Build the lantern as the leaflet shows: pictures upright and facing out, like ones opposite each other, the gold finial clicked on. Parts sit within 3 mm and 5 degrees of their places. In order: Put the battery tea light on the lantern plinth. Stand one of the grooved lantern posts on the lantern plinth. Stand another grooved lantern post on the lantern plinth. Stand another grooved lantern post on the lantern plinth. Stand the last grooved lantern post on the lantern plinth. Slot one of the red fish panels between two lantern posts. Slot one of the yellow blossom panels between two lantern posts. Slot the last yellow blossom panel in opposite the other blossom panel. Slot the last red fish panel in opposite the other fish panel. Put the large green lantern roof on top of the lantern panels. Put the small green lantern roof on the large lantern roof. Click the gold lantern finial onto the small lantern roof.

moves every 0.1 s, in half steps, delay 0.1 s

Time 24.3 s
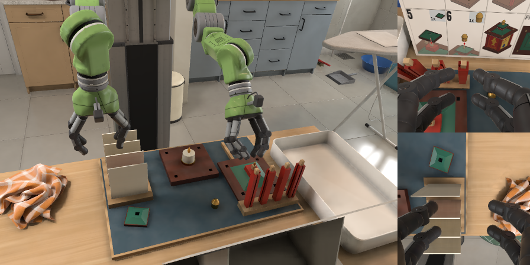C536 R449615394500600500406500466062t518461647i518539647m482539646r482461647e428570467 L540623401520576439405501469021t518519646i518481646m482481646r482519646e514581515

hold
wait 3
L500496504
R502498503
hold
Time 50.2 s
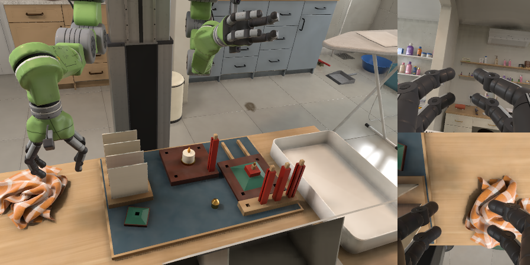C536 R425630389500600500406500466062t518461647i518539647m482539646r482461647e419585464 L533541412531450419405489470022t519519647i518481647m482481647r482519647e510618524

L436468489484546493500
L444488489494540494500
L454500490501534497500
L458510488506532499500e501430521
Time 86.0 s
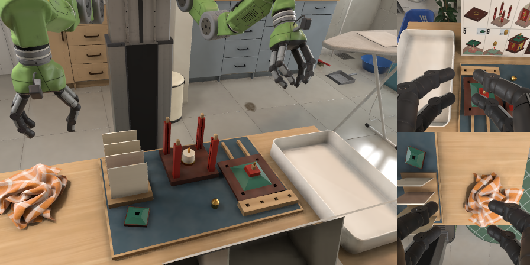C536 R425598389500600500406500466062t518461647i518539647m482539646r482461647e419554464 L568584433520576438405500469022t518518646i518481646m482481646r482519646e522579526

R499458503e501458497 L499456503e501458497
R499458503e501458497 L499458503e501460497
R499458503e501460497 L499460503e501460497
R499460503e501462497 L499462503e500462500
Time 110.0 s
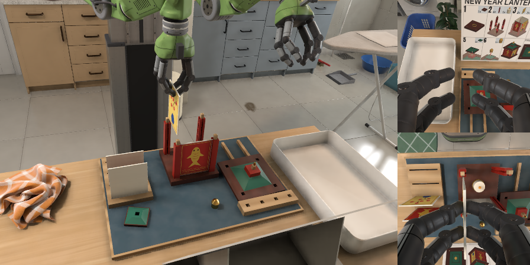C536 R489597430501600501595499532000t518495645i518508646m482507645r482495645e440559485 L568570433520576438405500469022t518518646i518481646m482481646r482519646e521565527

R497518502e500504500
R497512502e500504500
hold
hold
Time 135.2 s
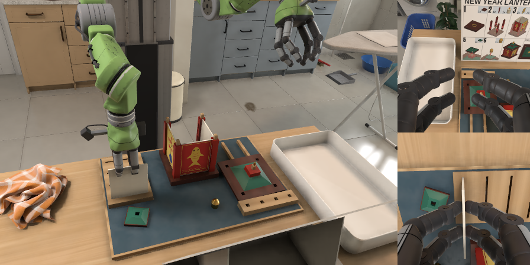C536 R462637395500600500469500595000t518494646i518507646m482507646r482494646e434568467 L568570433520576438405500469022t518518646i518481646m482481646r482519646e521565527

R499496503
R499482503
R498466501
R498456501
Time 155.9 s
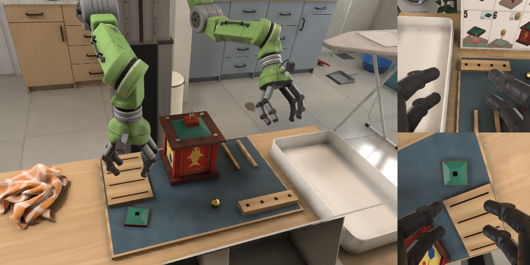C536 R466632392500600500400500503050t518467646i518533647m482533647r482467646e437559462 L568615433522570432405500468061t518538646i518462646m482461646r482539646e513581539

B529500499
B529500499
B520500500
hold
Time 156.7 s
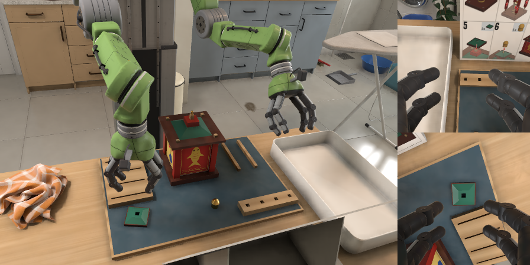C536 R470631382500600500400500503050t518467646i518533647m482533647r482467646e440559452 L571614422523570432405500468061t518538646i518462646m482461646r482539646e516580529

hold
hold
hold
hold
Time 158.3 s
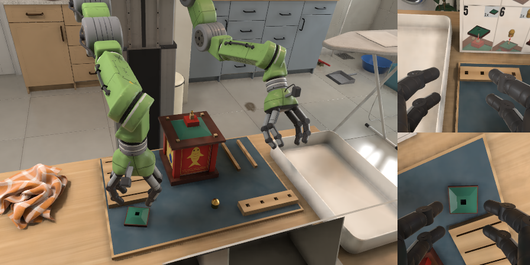C536 R470644381500600500400500503050t518467646i518533647m482533647r482467646e440572451 L572627421522570432405500468061t518538646i518462646m482461646r482539646e517593528

hold
R498504501
R498518501
R499532503
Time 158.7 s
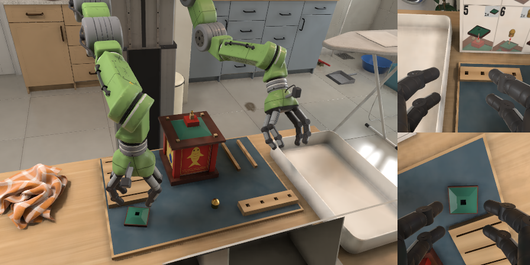C536 R470645380500600500400500503050t518467646i518533647m482533647r482467646e441572451 L572627421522570432405500468061t518538646i518462646m482461646r482539646e517593528

R501542502
R500548500
R500540500
R498532501
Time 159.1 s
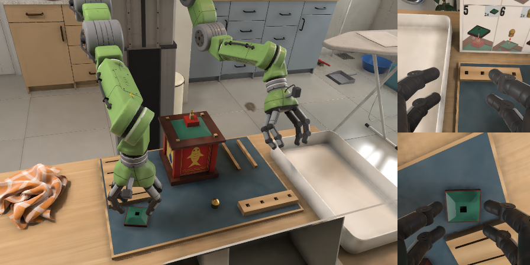C536 R470655380500600501400500503050t518467646i518533647m482533647r482467646e441574449 L572627421522570432405500468061t518538646i518462646m482461646r482539646e517593528

R499526503
R499522503
hold
hold
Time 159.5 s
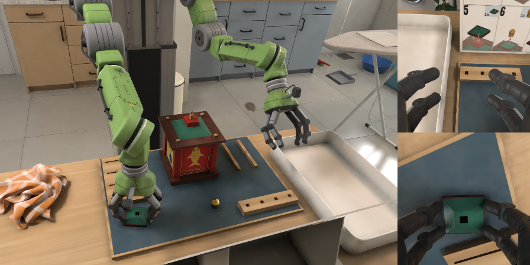C536 R470660380500600500400500503050t518467646i518533647m482534646r482466646e442575448 L572627421522570432405500468061t518538646i518462646m482461646r482539646e517593528

hold
Rt500501500i500497500m500497500r500503500
Rt500506499i500491498m500491498r500509498
hold
Rt500506500i500491499m500491499r500509499
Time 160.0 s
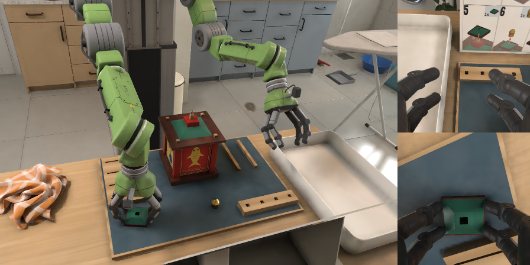C536 R470660380500600500400500503044t518470646i518530646m482530646r482470646e442575448 L572627421522570432405500468061t518538646i518462646m482461646r482539646e517593528

Rt500505500i500491499m500491499r500509499
Ri500490498m500490498r500510498
Rt500505499i500489498m500489498r500512498
Rt500506498i500487497m500487497r500513497
R499494503t500507498i500486497m500486497r500515497
R499486503t500508498i500484496m500485496r500516496
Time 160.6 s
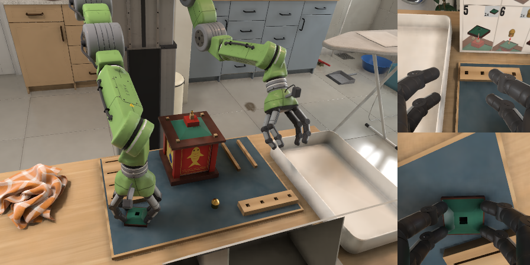C536 R470660380500600500400500503040t518473646i518529646m482529646r482470646e442575448 L572627421522570432405500468061t518538646i518462646m482461646r482539646e517593528

R498478501t500509497i500483495m500484495r500518495
R498478504t500510497i500482495m500482495r500519495
Rt500511496i500481494m500481494r500520494
R499494503t500512497i500479494m500480494r500522494
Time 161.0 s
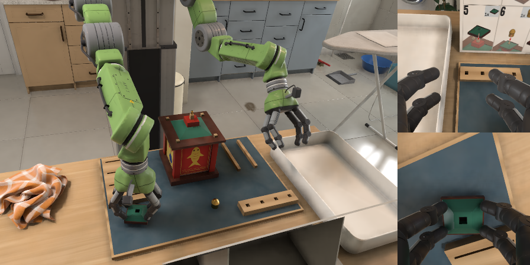C536 R470656380500600500400500503040t518473646i518529646m482529646r482470646e441575450 L572627421522570432405500468061t518538646i518462646m482461646r482539646e517593528

Rt500513496i500478493m500478493r500523493
Rt500514496i500477493m500477493r500524493
Rt500515495i500475492m500476492r500526492
Rt500516495i500474491m500474491r500527491
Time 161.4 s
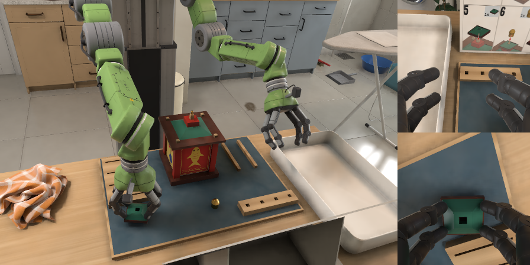C536 R470656380500600500400500503040t518473646i518528646m482529646r482470646e441574449 L572627421522570432405500468061t518538646i518462646m482461646r482539646e517593528

Rt500517494i500473490m500473490r500528490
R498496501t500518494i500472490m500472490r500530490
hold
hold
R499496503
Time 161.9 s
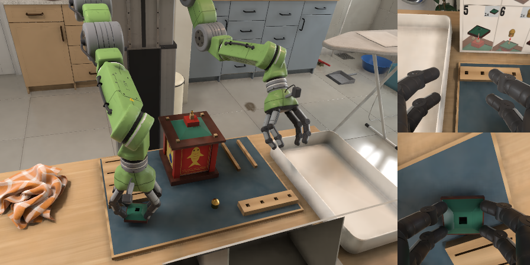C536 R470656380500600500400500503040t518473646i518528646m482529646r482470646e441574449 L572627421522570432405500468061t518538646i518462646m482461646r482539646e517593528

R499480503
R499462503500498500500
R499450503500496500500
R498448504500494500500
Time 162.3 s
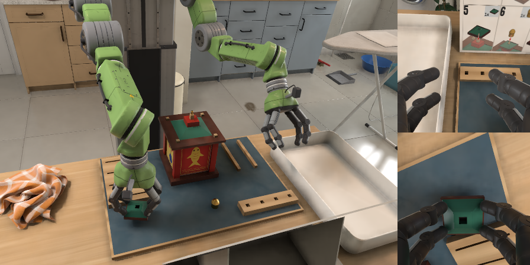C536 R470650380500600500400500502040t518473646i518528646m482529646r482470646e441573451 L572627421522570432405500468061t518538646i518462646m482461646r482539646e517593528

R501448506500494500500
R503448510501496502500
R506450515501496502500
R511452519502494499500
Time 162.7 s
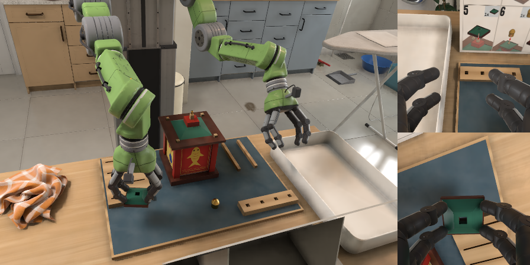C536 R471639381500600500400500498040t518473646i518528646m482529646r482470646e441571453 L572627421522570432405500468061t518538646i518462646m482461646r482539646e517593528

R513454522502494499500
R514456527501494502500
R516458530501492502500
R516460530502492499500
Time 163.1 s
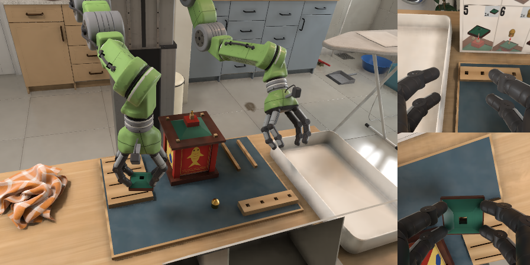C536 R474630386500600500400500493040t518473646i518528646m482529646r482470646e441568457 L572627421522570432405500468061t518538646i518462646m482461646r482539646e517593528

R518462531502494499500
R519464533501494502500
R520466534501494502500
R521466536502494499500
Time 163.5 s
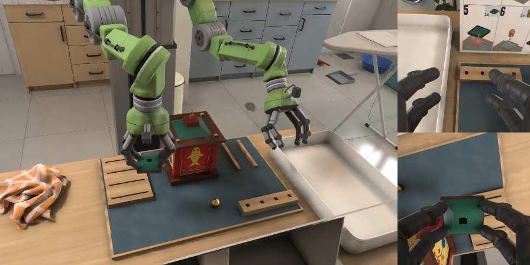C536 R478622393500600500401500488040t518473646i518528646m482528646r482470646e442566461 L572627421522570432405500468061t518538646i518462646m482461646r482539646e517593528

R520468537502492499500
R520468537501492502500
R520470537501492502500
R522472538500494500500
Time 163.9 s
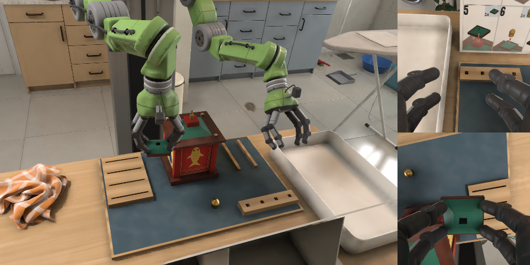C536 R483615401500600500402500483040t518473646i518528646m482528646r482470646e443564466 L572627421522570432405500468061t518538646i518462646m482461646r482539646e517593528

R522472538502494499500
R521472539502494499500
R522476541500494500500
R524476540500494500500
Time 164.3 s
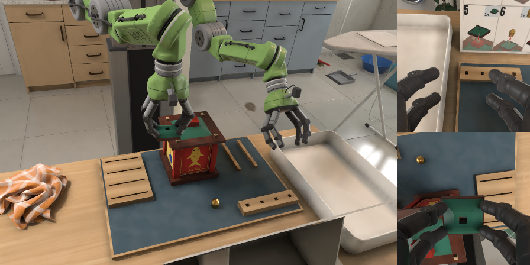C536 R488609409500600500402500478040t518473646i518528646m482528646r482470646e443562471 L572627421522570432405500468061t518538646i518462646m482461646r482539646e517593528

R525478541503494501500
R523480542501494502500
R523480542500494500500
R524482544502494499500
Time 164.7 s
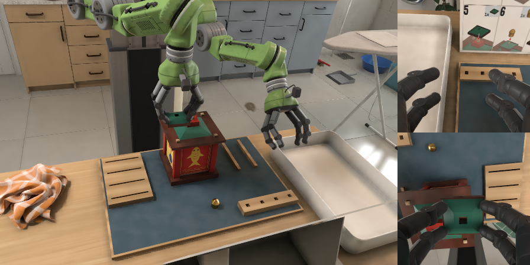C536 R493605417500600500404500473040t518473646i518528646m482528646r482470646e445560475 L572627421522570432405500468061t518538646i518462646m482461646r482539646e517593528

R526486543502494499500e510504513 Le502498499
R526490543500496500500e508510514
R524498544500496500500e506510515
R522504541e507510512 Le501502497
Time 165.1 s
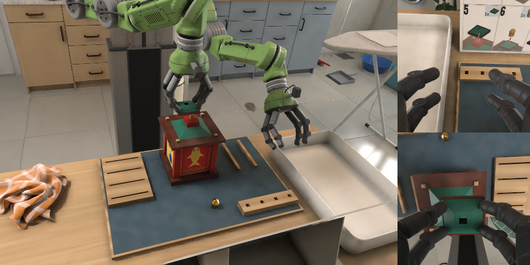C536 R499602427500600500405500470040t518473646i518528646m482528646r482470646e446562479 L572627421522570432405500468061t518538646i518462646m482461646r482539646e517593528

R516514530502498499500
R509522518
R503516510
hold
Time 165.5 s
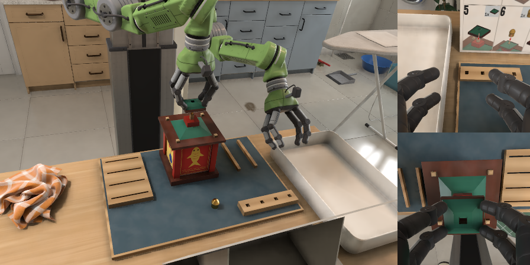C536 R503606432500600500405500469040t518473646i518528646m482528646r482470646e446565480 L572627421522570432405500468061t518538646i518462646m482461646r482539646e517593528

hold
hold
R496506500
R496514500
R496518500
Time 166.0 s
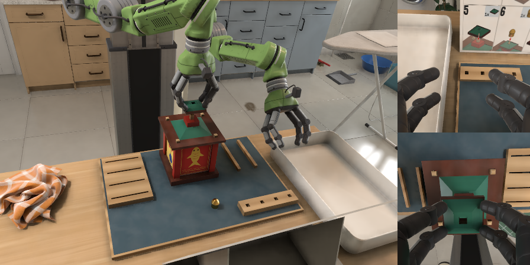C536 R502607432500600501405501469040t518473646i518528646m482528646r482470646e446566481 L572627421522570432405500468061t518538646i518462646m482461646r482539646e517593528

R496516500
R497510502
hold
hold
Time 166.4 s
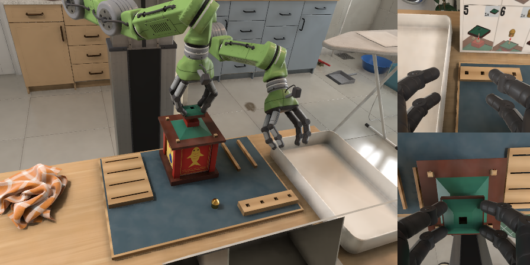C536 R502610432500600501405501469040t518473646i518528646m482528646r482470646e446567481 L572627421522570432405500468061t518538646i518462646m482461646r482539646e517593528

hold
R498504501
R499508503
R499510503
R498510501
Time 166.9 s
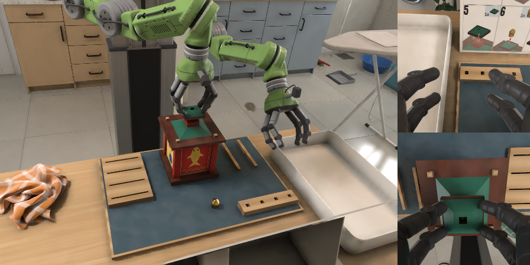C536 R502611432500600501405501469040t518473646i518528646m482528646r482470646e446568481 L572627421522570432405500468061t518538646i518462646m482461646r482539646e517593528

R498510501
R498510501
R497510502
R497510502
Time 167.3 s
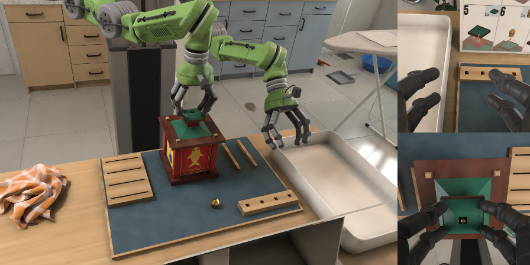C536 R502614432500600501405501469040t518473646i518528646m482529646r482470646e446570481 L572627421522570432405500468061t518538646i518462646m482461646r482539646e517593528

R498508501
hold
hold
hold
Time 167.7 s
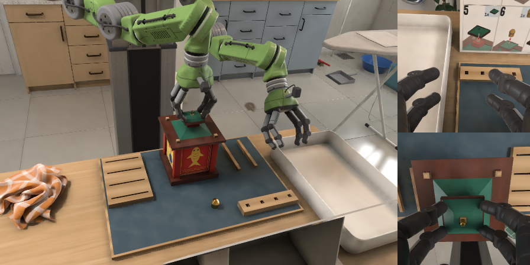C536 R502615432500600501405501469040t518473646i518528646m482529646r482470646e446570481 L572627421522570432405500468061t518538646i518462646m482461646r482539646e517593528

Rt500512496i500479493m500480493r500522493
Rt500501499i500494498m500494498r500507498
Rt500493500i500505500m500505500r500497500
Rt500492501i500507501m500507501r500495501
Rt500492501i500508501m500508501r500494500
Rt500497501i500506501r500494501
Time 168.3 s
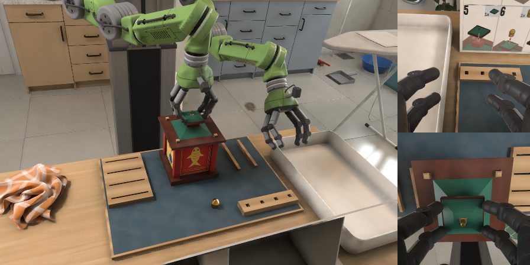C536 R502615432500600501405501469053t518465647i518534647m482534647r482466647e446571481 L572627421522570432405500468061t518538646i518462646m482461646r482539646e517593528

Ri500502500m500501500r500496500
R498494504t500501500i500499500r500499500 L496496500500502500500t500497500i500503500m500503500r500497500
R498478504r500501500 L486490497500508500500t500492500i500508500m500508500r500492500
R498462501r500502500 L475486489500518500500t500488500i500512500m500512500r500488500
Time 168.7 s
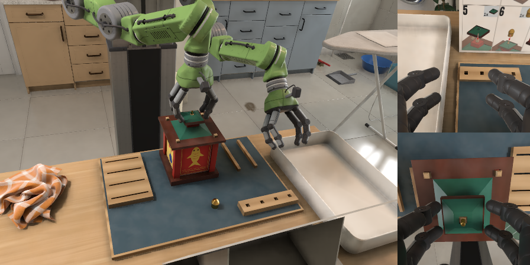C536 R502614432500600501405501469054t518465647i518535647m482536647r482463647e445570481 L571627420521570432404500471055t518535646i518464646m482464646r482536646e517593528

R493456497 L453492476500534500500t500496500i500504500m500504500r500496500
R486458492 L435504464500548500500t500494498i500510498m500510498r500490498
R470468481 L427514460498560501500t500498500i500502500m500502500r500498500
R453478468 L426518458498568501500t500496501i500503501m500504501r500496501
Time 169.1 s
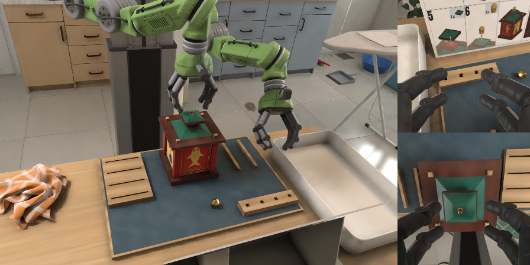C536 R499605430501600500405501469054t518465647i518535647m482535647r482465647e445564480 L558627413497570429400500503036t518527646i518474646m482474646r482526645e520592523

R434488455 L427522460498572501500t500494499i500509498m500509498r500491498
R422498447 L429522459498572501500t500499500i500501500m500501500r500499500
R416508445 L429526459498572501500m500499500
R415512443499500503500 L426530458500572500500
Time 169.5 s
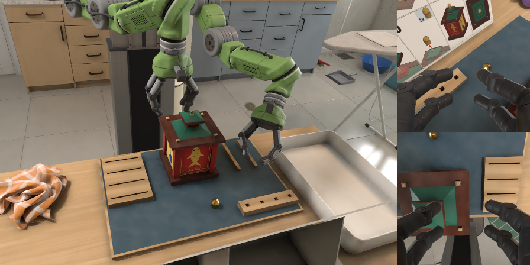C536 R484604419501600501405501469054t518465647i518535647m482535647r482465647e439563478 L542633404462569439415500553032t518524646i518476646m482476646r482524646e527590509

R416518445 L426536458500564500500r500501501
R418520444 L430538460498554501500
R419522446 L446534472500534500500
R420522448 L465526484500514500500
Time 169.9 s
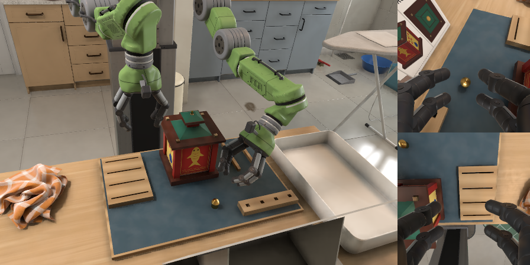C536 R466609406500600501405501468054t518465647i518535647m482535647r482465647e434564473 L528641396441569458442500582034t518525646i518475646m482475646r482525647e532585492

R422522451 L484514496
R428520454 L494502501
R446516464
R465512477
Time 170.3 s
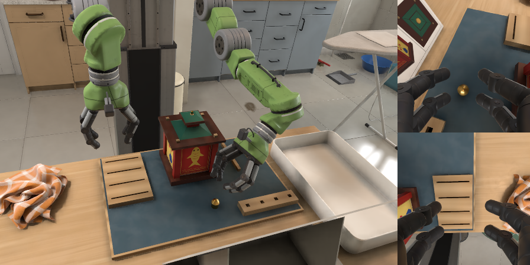C536 R452614396500600501405501468054t518465647i518535647m482535647r482465647e430565468 L525643395441569459443500582034t518525646i518475646m482475646r482525647e532585491

R481506488
hold
hold
hold
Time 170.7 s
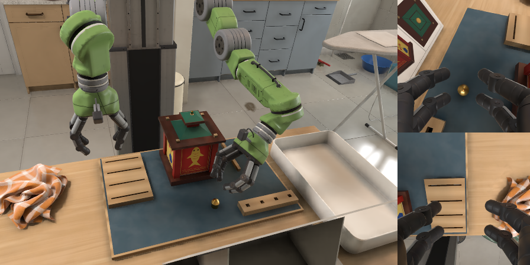C536 R449615394500600501405500469054t518465647i518535647m482535647r482465647e429566467 L525643395441569459443500582034t518525646i518475646m482475646r482525647e532585491

hold
hold
L499496503
hold
hold
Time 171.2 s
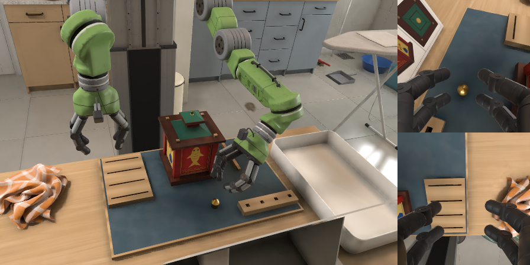C536 R449615394500600500405500469054t518465647i518535647m482535647r482465647e429566467 L525642395441569459443500582034t518525646i518475646m482475646r482525647e532585491

hold
L492512498
L486528492
L482540490
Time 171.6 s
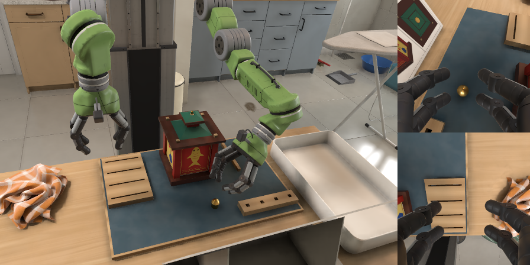C536 R449615394500600500405500469054t518465647i518535647m482535647r482465647e429566467 L524646394440569459443500582034t518525646i518475646m482475646r482525647e532585489

L481542488500500500500
L484538493
L489530497
L493526500
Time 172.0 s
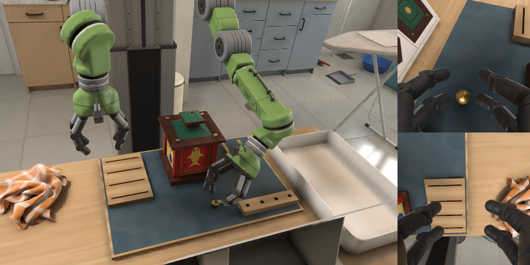C536 R449615394500600500405500469054t518465647i518535647m482535647r482465647e429566467 L521654392440569459443500582034t518525646i518475646m482475646r482525647e532584485

L495522499
L497510499
hold
hold
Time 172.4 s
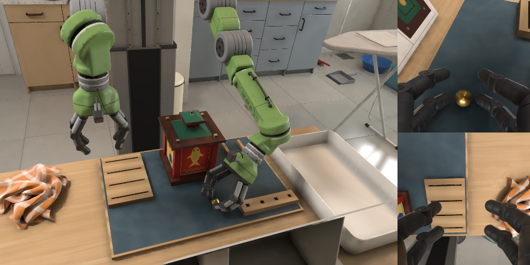C536 R449615394500600500405500469054t518465647i518535647m482535647r482465647e429566467 L520657391440569459443500582034t518525646i518475646m482475646r482525647e532584484

L498498504t500498500i500502500m500502500r500497500
Lt500496500i500504500m500504500r500495500
L499498503t500496500r500495500
Lt500496500i500504500m500504500r500495500
Lt500496500i500504500m500504500r500495500
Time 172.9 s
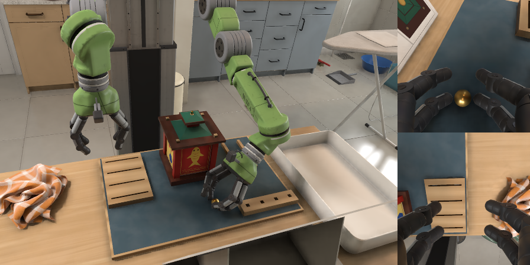C536 R449615394500600500405500469054t518465647i518535647m482535647r482465647e429566467 L520657391440569459443500582027t518521646i518478646m482478646r482520647e532584484

Lt500496500i500504500m500504500r500495500
Lt500496500i500504500m500504500r500495500
Lt500496500i500504500m500501500r500500499
Lt500496500i500504500m500499500r500500499
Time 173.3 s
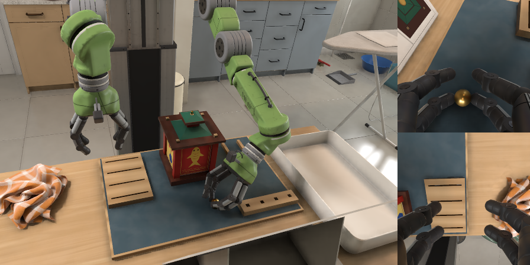C536 R449615394500600500405500469054t518465647i518535647m482535647r482465647e429566467 L520657391440569459443500582017t518516646i518483646m482481647r482516647e532584484

Lt500496500i500504500
Lt500496500i500504500
Lt500496500i500504500r500501500
Lt500496500i500504500
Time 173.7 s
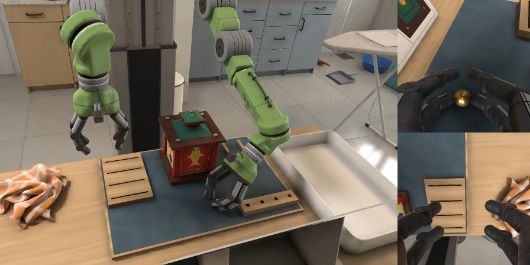C536 R449615394500600500405500469054t518465647i518535647m482535647r482465647e429566467 L520657391440569459443500582007t518511646i518487646m482480647r482517646e532584484

Lt500496500i500504500
Lt500496500i500504500
Lt500496500i500504500
Li500505500
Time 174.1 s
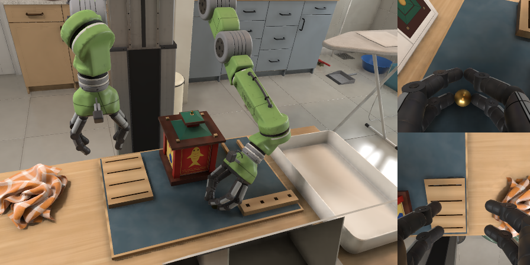C536 R449615394500600500405500469054t518465647i518535647m482535647r482465647e429566467 L520657391440569459443500582000t518506647i518492647m482480646r482518646e532584484

Lt500495497i500509496m500510497r500491497
Lt500498500i500503499m500502500r500498500
Lt500498500i500504499m500501500r500499500
Lt500489495i500517492m500514495r500486495
Lt500480488i500529483m500527487r500473487
